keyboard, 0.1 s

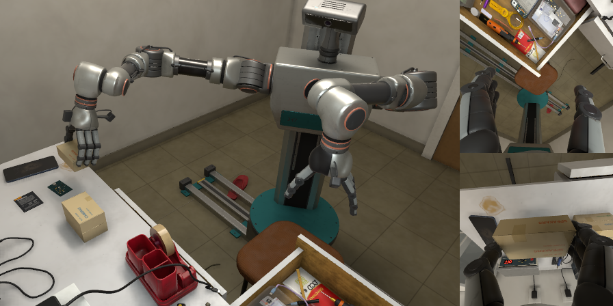R -428 679 925, -25 94 -24, 69 0 -72, 105, tips 0 -63 145, 23 59 147, 0 59 147, -23 59 147. L 242 591 659, 0 100 0, -98 0 20, 126, tips 0 76 145, 23 -74 147, 0 -74 147, -23 -74 147. Base. Camera 804, 3 58 81, 100 -5 0

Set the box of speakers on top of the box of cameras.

R> s1 x15
